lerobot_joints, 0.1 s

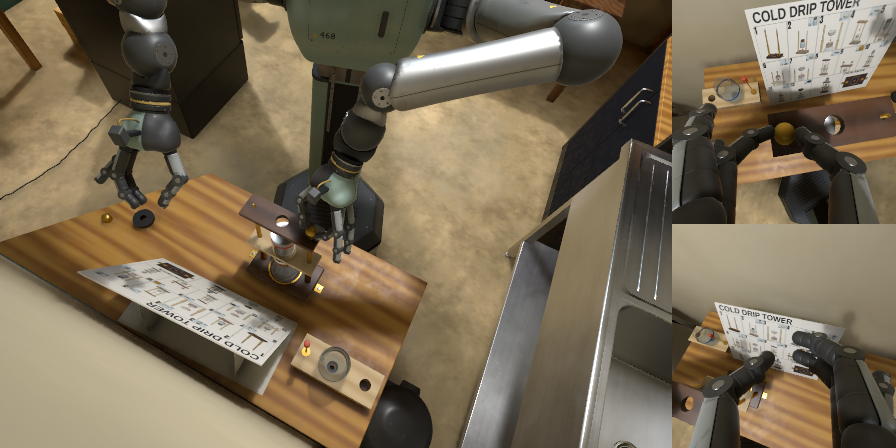R joints 140 60 -124 125 -64 -12 -120, 591 -298 441, 67 0 -74, 1 -100 1, 19, tips 0 -20 144, 23 18 146, 0 18 146, -23 102 129. L joints 118 21 -112 116 -54 -11 -118, 551 -18 337, 46 -27 -85, -54 -84 -3, 20, tips 0 21 144, 23 -81 144, 0 -18 146, -23 -78 145. Torso joints 794. Base. Camera 900 13 1039, -46 2 -89, -13 99 9
{"right_j1.pos": 139.6, "right_j2.pos": 60.1, "right_j3.pos": -124.1, "right_j4.pos": 124.5, "right_j5.pos": -64.5, "right_j6.pos": -12.2, "right_j7.pos": -120.3, "right_grip.pos": 15, "right_thumb_x.pos": 0.0, "right_thumb_y.pos": -19.7, "right_thumb_z.pos": 144.4, "right_index_x.pos": 23.0, "right_index_y.pos": 18.3, "right_index_z.pos": 146.2, "right_middle_x.pos": 0.0, "right_middle_y.pos": 17.5, "right_middle_z.pos": 146.2, "right_ring_x.pos": -23.0, "right_ring_y.pos": 102.2, "right_ring_z.pos": 129.1, "left_j1.pos": 118.0, "left_j2.pos": 20.6, "left_j3.pos": -111.9, "left_j4.pos": 116.1, "left_j5.pos": -54.3, "left_j6.pos": -11.0, "left_j7.pos": -118.1, "left_grip.pos": 16, "left_thumb_x.pos": 0.0, "left_thumb_y.pos": 20.6, "left_thumb_z.pos": 144.4, "left_index_x.pos": 23.0, "left_index_y.pos": -81.0, "left_index_z.pos": 144.2, "left_middle_x.pos": 0.0, "left_middle_y.pos": -17.5, "left_middle_z.pos": 145.7, "left_ring_x.pos": -23.0, "left_ring_y.pos": -78.4, "left_ring_z.pos": 144.9, "t1.pos": 793.6, "forward.pos": 0.0, "left.pos": 0.0, "turn_left.pos": 0.0}

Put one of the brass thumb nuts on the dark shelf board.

{"right_j1.pos": 139.6, "right_j2.pos": 60.1, "right_j3.pos": -124.1, "right_j4.pos": 124.5, "right_j5.pos": -64.5, "right_j6.pos": -12.2, "right_j7.pos": -120.3, "right_grip.pos": 16, "right_thumb_x.pos": 0.0, "right_thumb_y.pos": -19.9, "right_thumb_z.pos": 144.4, "right_index_x.pos": 23.0, "right_index_y.pos": 18.4, "right_index_z.pos": 146.1, "right_middle_x.pos": 0.0, "right_middle_y.pos": 17.6, "right_middle_z.pos": 146.1, "right_ring_x.pos": -23.0, "right_ring_y.pos": 102.3, "right_ring_z.pos": 129.1, "left_j1.pos": 117.6, "left_j2.pos": 20.5, "left_j3.pos": -112.2, "left_j4.pos": 116.1, "left_j5.pos": -54.1, "left_j6.pos": -11.5, "left_j7.pos": -118.2, "left_grip.pos": 5, "left_thumb_x.pos": 0.0, "left_thumb_y.pos": 10.6, "left_thumb_z.pos": 140.9, "left_index_x.pos": 23.0, "left_index_y.pos": -80.6, "left_index_z.pos": 144.3, "left_middle_x.pos": 0.0, "left_middle_y.pos": -3.4, "left_middle_z.pos": 140.6, "left_ring_x.pos": -23.0, "left_ring_y.pos": -78.6, "left_ring_z.pos": 144.9, "t1.pos": 793.6, "forward.pos": 0.0, "left.pos": 0.0, "turn_left.pos": 0.0}
